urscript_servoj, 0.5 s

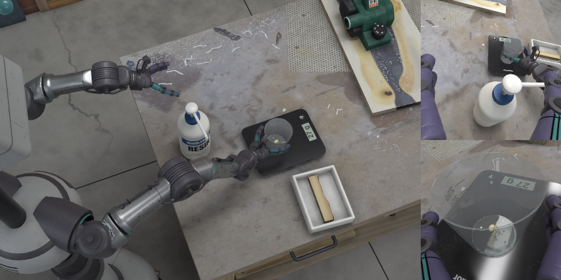R joints 105 28 -13 60 -25 30 114, 522 -450 87, 89 -30 -35, -32 -95 0, 83, tips 0 -49 96, 8 48 97, -8 48 97. L joints 113 -8 92 53 93 42 -64, 450 -171 334, 56 -69 -45, -73 -67 12, 83, tips 0 50 96, 8 -49 97, -8 -50 97. Torso joints 379. Camera -175 -587 1519, 39 19 -90, 41 -91 -2
servoj([1.8272, 0.4822, -0.2254, 1.0440, -0.4420, 0.5193, 1.9901]) # right
rq_move(0) # right
set_thumb([0.000, -0.049, 0.096]) # right
set_index([0.008, 0.048, 0.097]) # right
set_middle([-0.008, 0.048, 0.097]) # right
servoj([1.9798, -0.1315, 1.6076, 0.9206, 1.6272, 0.7243, -1.1213]) # left
rq_move(0) # left
set_thumb([0.000, 0.050, 0.096]) # left
set_index([0.008, -0.049, 0.097]) # left
set_middle([-0.008, -0.050, 0.097]) # left
set_torso([0.379])

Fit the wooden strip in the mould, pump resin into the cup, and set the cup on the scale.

servoj([2.2516, 0.4140, -0.4246, 1.6737, -0.3911, 0.7536, 1.8612]) # right
servoj([1.9776, -0.1302, 1.6052, 0.9248, 1.6244, 0.7209, -1.1171]) # left
set_middle([-0.008, -0.049, 0.096]) # left
set_torso([0.380])
